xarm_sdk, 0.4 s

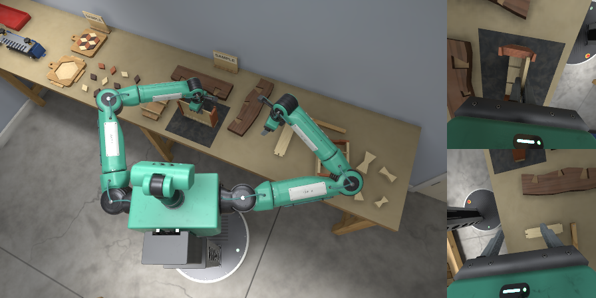R 409 -368 1104, 11 25 -96, 90 -44 0, 80. L 581 -42 955, 0 0 -100, -90 44 0, 6. Base. Camera -155 -253 2204, 38 7 -92, 0 -100 -7
right.set_servo_cartesian([409.1, -368.5, 1103.9, -179.7, -15.7, 64.1])
right.set_gripper_position(620)
left.set_servo_cartesian([580.8, -42.5, 954.5, -179.9, -0.1, -115.9])
left.set_gripper_position(43)
base.move(0.0, 0.0, 0.0)

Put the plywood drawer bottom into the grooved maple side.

right.set_servo_cartesian([408.7, -368.7, 1103.9, -179.7, -15.7, 64.1])
left.set_servo_cartesian([580.8, -42.6, 941.3, -179.9, 0.0, -116.0])
left.set_gripper_position(0)
